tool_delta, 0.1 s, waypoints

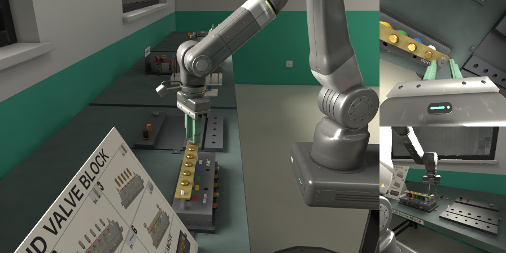R 5 391 841, -1 100 0, -45 0 89, 32. Base. Camera 1316, 0 40 92, 100 1 0

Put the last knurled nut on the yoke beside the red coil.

R496509470500500485503 B501500500
